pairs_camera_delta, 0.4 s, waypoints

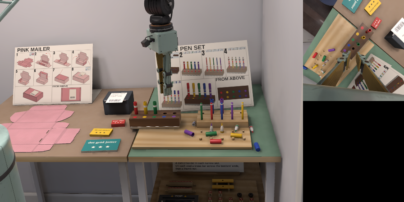R 57 -51 1635, 8 92 37, -37 -32 87, 23. Base. Camera 1519, -9 -92 -38

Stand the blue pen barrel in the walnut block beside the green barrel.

position x=+160 y=-9 z=-1 rotation rx=+1.7 ry=+16.4 rz=+6.4 | base forward=+0 left=+0 turn_left=+0.0
